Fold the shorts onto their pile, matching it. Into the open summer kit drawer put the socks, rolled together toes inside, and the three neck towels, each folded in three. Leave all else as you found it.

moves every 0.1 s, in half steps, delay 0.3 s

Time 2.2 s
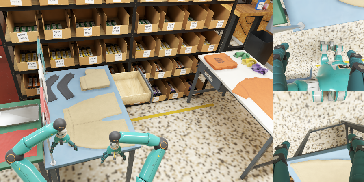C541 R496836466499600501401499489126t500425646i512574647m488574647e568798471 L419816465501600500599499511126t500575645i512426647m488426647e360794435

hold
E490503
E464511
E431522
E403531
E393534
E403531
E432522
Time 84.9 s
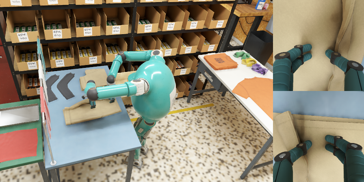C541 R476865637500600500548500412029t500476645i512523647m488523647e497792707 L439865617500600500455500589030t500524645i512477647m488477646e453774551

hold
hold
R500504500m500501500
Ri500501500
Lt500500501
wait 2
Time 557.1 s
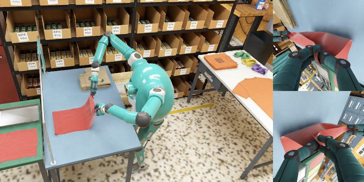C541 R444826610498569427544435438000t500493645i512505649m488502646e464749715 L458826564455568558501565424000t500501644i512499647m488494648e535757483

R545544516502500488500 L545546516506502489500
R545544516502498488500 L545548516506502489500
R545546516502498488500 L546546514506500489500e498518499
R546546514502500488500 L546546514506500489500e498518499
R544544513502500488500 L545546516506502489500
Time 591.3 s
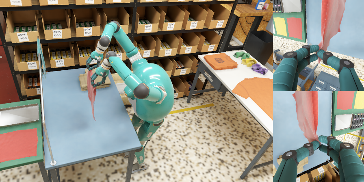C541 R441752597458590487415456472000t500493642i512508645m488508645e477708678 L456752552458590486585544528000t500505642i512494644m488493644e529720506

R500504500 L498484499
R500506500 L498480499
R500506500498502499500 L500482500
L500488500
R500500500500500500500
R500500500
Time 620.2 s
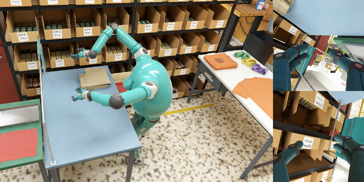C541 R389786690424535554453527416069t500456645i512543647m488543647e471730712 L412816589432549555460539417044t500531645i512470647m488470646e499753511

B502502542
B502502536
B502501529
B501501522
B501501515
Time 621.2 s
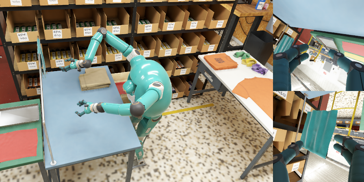C541 R379786650413535536473527408069t500456645i512543647m488543647e453730690 L423816557422549538480539410044t500531645i512470647m488470646e526753500

hold
hold
E499498
E493482
E482452
E470418
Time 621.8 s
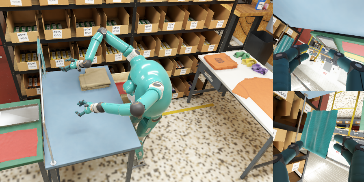C541 R379786650413535536473527408069t500456645i512543647m488543647e453730690 L423816557422549538480539410044t500531645i512470647m488470646e526753500

E461393
E458386
E463398
E474428
hold
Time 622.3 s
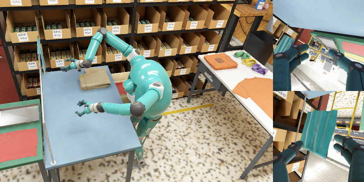C541 R379786650413535536473527408069t500456645i512543647m488543647e453730690 L423816557422549538480539410044t500531645i512470647m488470646e526753500

hold
hold
hold
hold
hold
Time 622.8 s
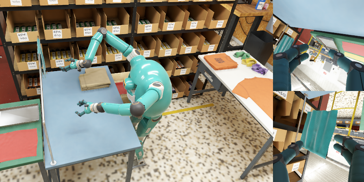C541 R379786650413535536473527408069t500456645i512543647m488543647e453730690 L423816557422549538480539410044t500531645i512470647m488470646e526753500

R496500500
R474498497499502506500
R448494494497502512500
R436494492496504514500
R436492492498504514500
R437492490498502514500
R437492490496502514500e486524466
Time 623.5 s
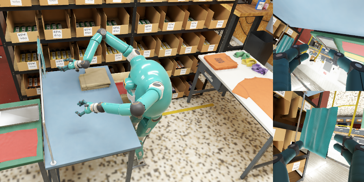C541 R371785649412530536470524408069t500456645i512543647m488543647e451733687 L423816557422549538480539410044t500531645i512470647m488470646e526753500

R436494492496502516500e486526464
R438494493496502516500e486530466
R438496497499502512500
R439494503499502510500
R440496513
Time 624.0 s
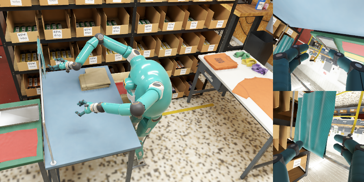C541 R354783647410520539464517408069t500456645i512543647m488543647e447741678 L423816557422549538480539410044t500531645i512470647m488470646e526753500

R441500521
R441500525
R445502524
R466500514
hold
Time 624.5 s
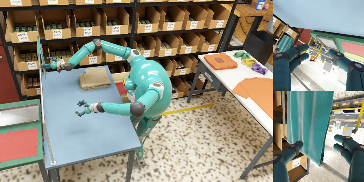C541 R337782650410515540462515409069t500456645i512543647m488543647e444750673 L423816557422549538480539410044t500531645i512470647m488470646e526752500

hold
hold
Rt500504500i500496500m500496500
Rt500505500i500495500m500495500
Rt500505500
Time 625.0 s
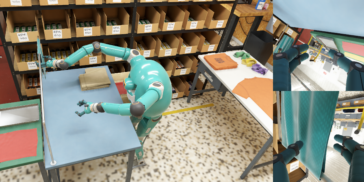C541 R332782653410515540462515409069t500456645i512543647m488543647e443753672 L423816557422549538480539410044t500531645i512470647m488470646e526752500

Rt500505500i500495500m500495500
Rt500505500i500495500m500495500
Rt500505500i500495500m500495500
Rt500505500i500495500m500495500
Rt500505500i500495500m500495500
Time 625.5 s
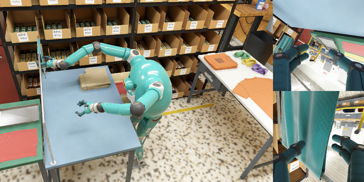C541 R332782653410515540462515409057t500463646i512537647m488536647e443753672 L423816557422549538480539410044t500531645i512470647m488470646e526753500

Rt500505500i500495500m500494500
Rt500505500i500495500m500494500
Rt500505500i500495500m500494500
Rt500505500i500495500m500494500
Rt500505500i500495500m500494500
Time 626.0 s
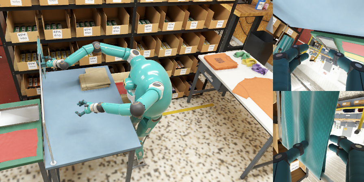C541 R332782653410515540462515409043t500470646i512530647m488529647e443753672 L423816557422549538480539410044t500531645i512470647m488470646e526753500

Rt500505500i500495500m500494500
Rt500505500i500495500m500494500
Rt500505500i500495500m500494500
Rt500505500i500495500m500494500
Rt500505500i500495500m500494500
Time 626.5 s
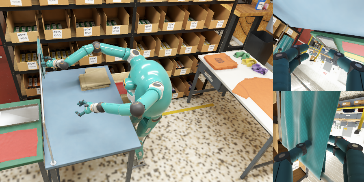C541 R332782653410515540462515409028t500477646i512523647m488521647e443753672 L423816557422549538480539410044t500531645i512470647m488470646e526753500

Rt500505500i500495500m500494500
Rt500505500i500495500m500494500
Rt500505500i500495500m500494500
Rt500505500i500494500m500494500
Rt500505500i500494500m500494500
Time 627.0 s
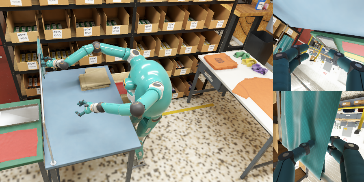C541 R332782653410515540462515409013t500484646i512516647m488512647e443753672 L423816557422549538480539410044t500531645i512470647m488470646e526753500

Rt500505500i500494500m500493499
Rt500505500i500494500m500493499
Rt500505500i500494500
Rt500506499i500494499m500495499
Rt500502499i500493499
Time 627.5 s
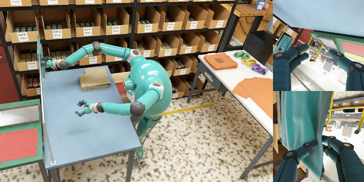C541 R332782653410515540462515409000t500490646i512509647m488505647e443753672 L423816557422549538480539410044t500531645i512470647m488470646e526753500

Rt500508496i500494497m500493497
Rt500518491i500487494m500485493
Rt500527485i500481489m500479488
Rt500529483i500479488m500477487
Rt500528483
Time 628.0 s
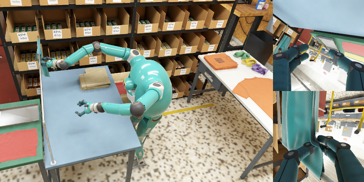C541 R332782653410515540462515409000t500491646i512505647m488504648e443753672 L423816557422549538480539410044t500531645i512470647m488470646e526753500

hold
hold
hold
hold
hold
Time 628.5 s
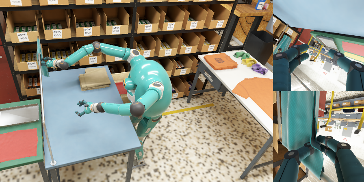C541 R332782653410515540462515409000t500492646i512504647m488504648e443753672 L423816557422549538480539410044t500531645i512470647m488470646e526753500

hold
hold
hold
hold
hold
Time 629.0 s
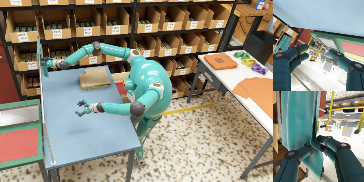C541 R332782653410515540462515409000t500492646i512504647m488504648e443753672 L423816557422549538480539410044t500531645i512470647m488470646e526753500

hold
hold
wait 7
R503500488
R509500475498498500500
R512500467498496500500
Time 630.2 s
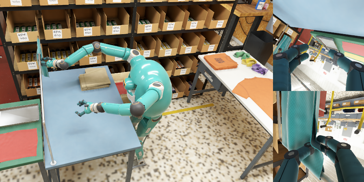C541 R332782653410515540462515409000t500492646i512504647m488504648e443753672 L423816557422549538480539410044t500531645i512470647m488470646e526753500

R512500469e506492487
R512500469500498500500e506492483
R512498469500496498500
R512498469
R512498471498498500500
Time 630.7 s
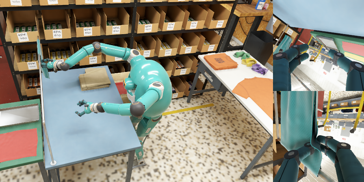C541 R335782645409515538464514408000t500492646i512504647m488504648e444752668 L423816557422549538480539410044t500531645i512470647m488470646e526753500

R512500469498498500500
R512498469500496500500
R512498469
R512498469500498500500
R512498469498496498500
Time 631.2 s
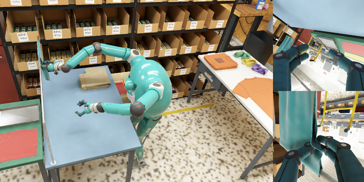C541 R338781637408516535467514407000t500492646i512504647m488504648e444751665 L423816557422549538480539410044t500531645i512470647m488470646e526753500

R512498469
R512498471500498500500
R512500471500498500500
R506500483
hold
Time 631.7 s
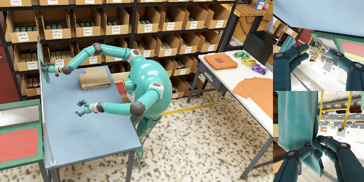C541 R341781629407517533470514406000t500492646i512504647m488504648e445751661 L423816557422549538480539410044t500531645i512470647m488470646e526752500

hold
hold
hold
hold
hold
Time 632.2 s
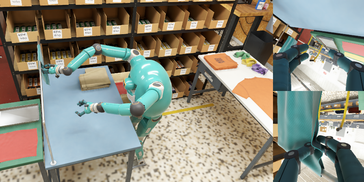C541 R342781627407517532470513406000t500492646i512504647m488504648e445751660 L423816557422549538480539410044t500531645i512470647m488470646e526753500

hold
hold
hold
hold
hold
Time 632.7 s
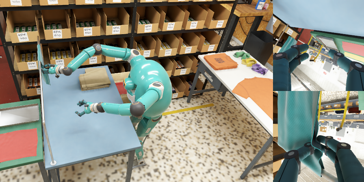C541 R342781627407517532470514406000t500492646i512504647m488504648e445751660 L423816557422549538480539410044t500531645i512470647m488470646e526753500

hold
hold
hold
hold
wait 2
R508500483500496500500e505492491
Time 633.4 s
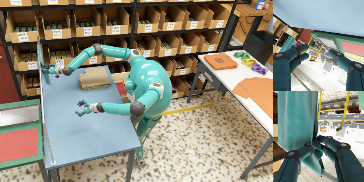C541 R342781627407517532470513406000t500492646i512504647m488504648e445751660 L423816557422549538480539410044t500531645i512470647m488470646e526753500

R514500465500494498500
R517498458
R515500459500496498500
R515500459498494500500
R517498460498494500500
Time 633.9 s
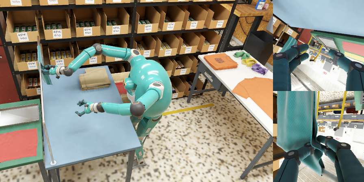C541 R344781621406518529473514405000t500492646i512504647m488504648e447750657 L423816557422549538480539410044t500531645i512470647m488470646e526752500

R517500460500494498500
R515498459500494498500
R515498458
R517500458500496500500
R517500460500494500500
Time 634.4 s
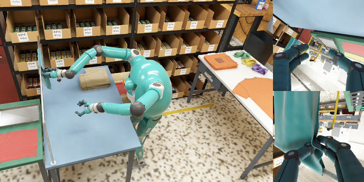C541 R348781610405519524478513403000t500492646i512504647m488504648e448750653 L423816557422549538480539410044t500531645i512470647m488470646e526752500

R515498460498494498500e511496477
R515498459498494498500
R517500460500494500500
R515500461500494500500
R515500459498494498500
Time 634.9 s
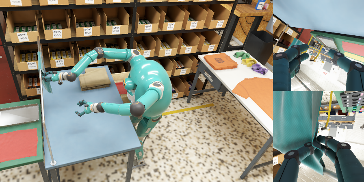C541 R353780598404521520483513402000t500492646i512504647m488504648e451751646 L423816557422549538480539410044t500531645i512470647m488470646e526753500

R515500459498494498500
R517500460500494498500
R515500459500494498500
R515500459498494498500
R515500459498494500500
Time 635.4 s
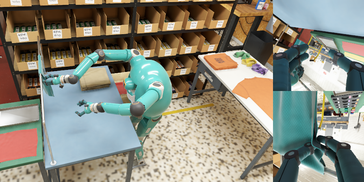C541 R357781588404522514488513402000t500492646i512504647m488504648e453753641 L423816557422549538480539410044t500531645i512470647m488470646e526752500

R515500459498494500500
R515498459498494498500
R515498459498494498500
R517500460500494498500
R517502460500494498500
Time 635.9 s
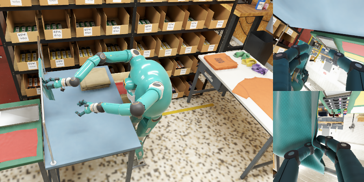C541 R360781578403524510493511401000t500492646i512504647m488504647e455755636 L423816557422549538480539410044t500531645i512470647m488470646e526753500

R515500459498492500500
R513500461498494500500
R509500477500496500500
hold
hold
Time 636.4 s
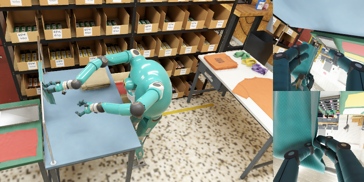C541 R364780567403525504499510401000t500492646i512504647m488504647e459758629 L423816557422549538480539410044t500531645i512470647m488470646e526753500

hold
hold
hold
hold
hold
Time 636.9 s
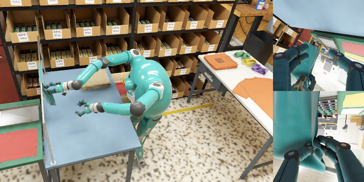C541 R365781565403525503500511401000t500492646i512504647m488504647e461760627 L423816557422549538480539410044t500531645i512470647m488470646e526753500

hold
hold
hold
hold
hold
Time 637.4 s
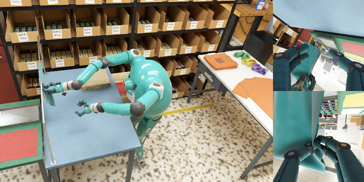C541 R365781565403525502500511401000t500492646i512504647m488504647e461760627 L423816557422549538480539410044t500531645i512470647m488470646e526753500

hold
hold
hold
hold
hold
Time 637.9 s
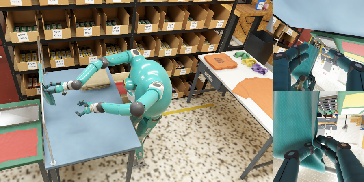C541 R365781565403525502500511401000t500492646i512504647m488504647e461760627 L423816557422549538480539410044t500531645i512470647m488470646e526753500

hold
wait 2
R500500498i500480489
R502500496t500519489i500488493m500486492
R504500497t500497497i500507499m500506498
R504500497498500498500t500478500i500519500m500524499
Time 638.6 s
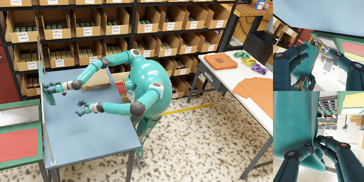C541 R365781565403525503500511401000t500492646i512504647m488504647e461760627 L423816557422549538480539410044t500531645i512470647m488470646e526753500

R504500497t500475500i500527500
R504500497500498500500t500476501i500525500m500525500
Rt500489500i500514500m500513500e502488500
R502498498
R505500495
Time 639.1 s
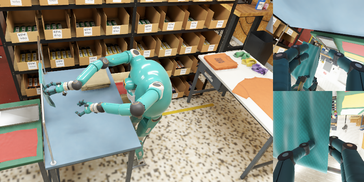C541 R367781564403526502501510400032t500473646i512523646m488523646e461759626 L423816557422549538480539410044t500531645i512470647m488470646e526753500

R504500497498498500500
R504500498
R502498498
R504502497500500498500
hold
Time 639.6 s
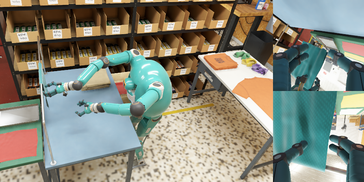C541 R367780563403526500502509400048t500466645i512532646m488532646e461757627 L423816557422549538480539410044t500531645i512470647m488470646e526753500

R502500498
hold
hold
hold
R504502498500498500500
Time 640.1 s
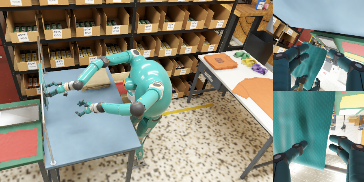C541 R368781562404526500502509400048t500466645i512532646m488532646e462757626 L423816557422549538480539410044t500531645i512470647m488470646e526753500

R528504499500492496500
R552506504501488492500
R563506516499488490500
R561510528499488490500
R547512542497486490500
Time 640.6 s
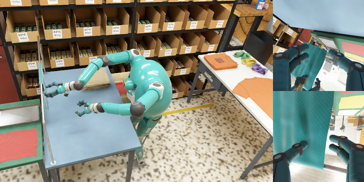C541 R371781562404527498505510401048t500466645i512532646m488532646e460754629 L423816557422549538480539410044t500531645i512470647m488470646e526753500

R528518552495482489500
R507524559493478491500e473470593
R492528564491476491500
R486528567491476491500
R486530567491476491500
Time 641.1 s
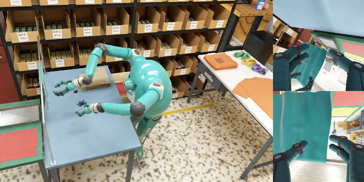C541 R384785571408536482522506403048t500466645i512532646m488532646e453738653 L423816557422549538480539410044t500531645i512470647m488470646e526753500

R486530567491474493500
R484530567491474493500
R484530567491474493500
R486528565491474493500
R486528565491474493500e505526589
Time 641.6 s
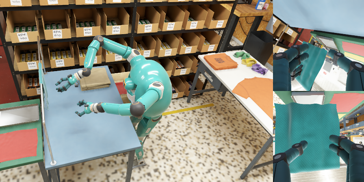C541 R381793588418539458544496410048t500466645i512532646m488532646e447741682 L423816557422549538480539410044t500531645i512470647m488470646e526753500

R484528565491474493500
R477534560491476493500
R469536555490478497500
R464540550490480497500
R464540550490480497500
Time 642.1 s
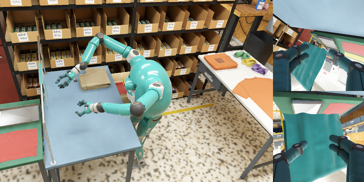C541 R378800604431540439561486422048t500466645i512532646m488532646e447747701 L423816557422549538480539410044t500531645i512470647m488470646e526753500

R464538548490480497500
R464538550492480497500
R464538550492480497500
R466538546490480497500
R478526530
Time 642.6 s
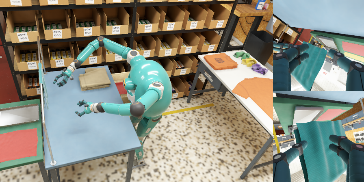C541 R369810618446536424574478437048t500466645i512532646m488532646e448764714 L423816557422549538480539410044t500531645i512470647m488470646e526753500

R493510511496496500500
hold
R502500498500500500500
L498502500
R495502495 L484502498500500504500
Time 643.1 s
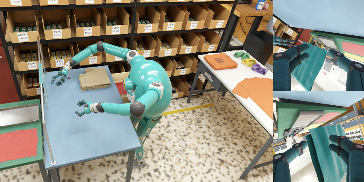C541 R362818627457533416581473448048t500466645i512532646m488532646e448776715 L423816557422549538480538410044t500531645i512470647m488470646e526752500

R487504492 L468504498497500508500
R485508488 L460506497497500510500
R483508488 L460506495497500510500
R485506490 L460506495497500510500
R487506490 L460504495497500512500
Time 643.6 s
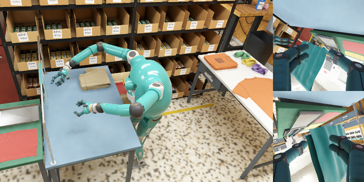C541 R361818626457533416581473448048t500466645i512532646m488532646e446777712 L419816557420547538479537409044t500531645i512470647m488470646e523757500

R485508490 L460506497497500512500
R485508490 L460506495497500510500
R485506490 L460506497499500510500
R485508490 L460504497499498512500
R485508490 L460506495497498512500
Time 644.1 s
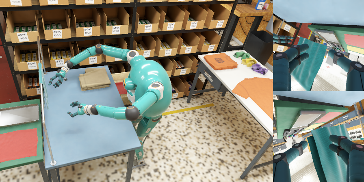C541 R357821623457533416581473448048t500466645i512532646m488532646e444779706 L408818555416540537475532408044t500531645i512470647m488470646e518766502

R485508488 L460506495497500510500
R486506486 L464506498497500506500
R486506482 L466504500
R488506480 L468502502500500502500
R490506479 L469504502
